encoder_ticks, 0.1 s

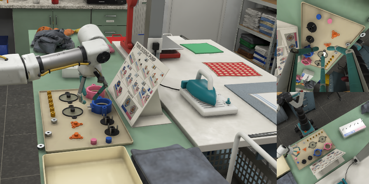R joints 69 57 -59 74 -83 92 24, 589 -302 169, 2 38 -92, -99 16 4, 35, tips 0 -24 199, 21 12 199, -21 12 199. Torso joints 417. Base. Camera 403 -1543 752, 28 87 -40, 96 -27 7
2830,2699,1375,2887,1098,3091,2321,35,0,-24,199,21,12,199,-21,12,199,417,0,0,2048

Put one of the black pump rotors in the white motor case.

2911,2641,1305,2859,1047,3125,2241,35,0,-24,199,21,12,199,-21,12,199,418,0,0,2048
